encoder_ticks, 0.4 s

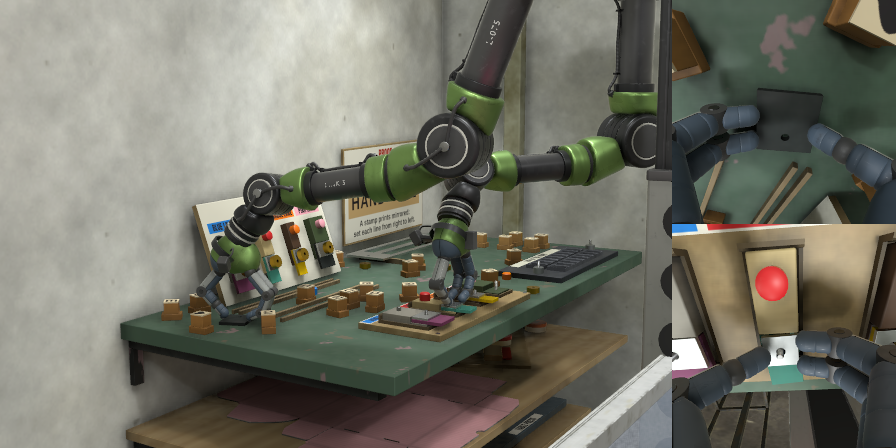R joints -53 -7 95 29 -58 133, 275 116 29, -2 1 -100, 3 -100 -1, 19, tips 0 -19 129, 12 17 130, -12 17 131. L joints 10 13 67 -9 -43 -166, 592 324 5, -2 -1 -100, 94 34 -2, 37, tips 0 27 129, 12 -27 130, -12 -27 131. Torso joints 816. Base. Camera -499 1587 435, 56 -81 -16, -82 -57 -1
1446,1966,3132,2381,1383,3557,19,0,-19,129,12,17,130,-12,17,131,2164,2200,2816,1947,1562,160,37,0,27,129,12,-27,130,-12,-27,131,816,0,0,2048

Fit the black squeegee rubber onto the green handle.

1446,1961,3172,2372,1352,3577,26,0,-23,129,12,21,131,-12,21,131,2163,2178,2960,1962,1441,137,22,0,20,126,12,-21,129,-12,-21,129,816,0,0,2048
